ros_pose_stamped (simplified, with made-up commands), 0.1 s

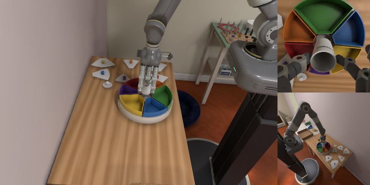R 504 -38 176, 1 0 -100, -5 100 0, 52, tips 0 -39 176, 30 100 174, 0 36 178, -30 105 172. Camera 493 829 812, 4 -76 -65, -99 -13 9
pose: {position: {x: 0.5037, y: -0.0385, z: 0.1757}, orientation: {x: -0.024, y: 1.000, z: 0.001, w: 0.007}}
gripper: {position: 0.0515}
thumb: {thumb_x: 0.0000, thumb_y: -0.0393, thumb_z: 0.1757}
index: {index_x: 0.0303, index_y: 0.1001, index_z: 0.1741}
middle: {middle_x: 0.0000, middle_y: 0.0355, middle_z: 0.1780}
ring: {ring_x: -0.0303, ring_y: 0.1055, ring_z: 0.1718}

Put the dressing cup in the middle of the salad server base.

pose: {position: {x: 0.4998, y: -0.0375, z: 0.1756}, orientation: {x: -0.024, y: 1.000, z: 0.002, w: 0.003}}
gripper: {position: 0.0371}
thumb: {thumb_x: 0.0000, thumb_y: -0.0344, thumb_z: 0.1748}
index: {index_x: 0.0303, index_y: 0.1000, index_z: 0.1742}
middle: {middle_x: 0.0000, middle_y: 0.0287, middle_z: 0.1770}
ring: {ring_x: -0.0303, ring_y: 0.1113, ring_z: 0.1673}
